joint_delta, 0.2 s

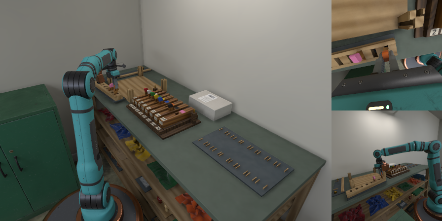R joints -58 6 91 -4 85 -129, 422 539 972, 3 -9 -100, 12 -99 9, 14. Base. Camera -12 -847 1610, 45 73 -51, 85 -53 -1

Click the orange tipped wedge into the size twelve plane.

R499500499498502501486 B500500500
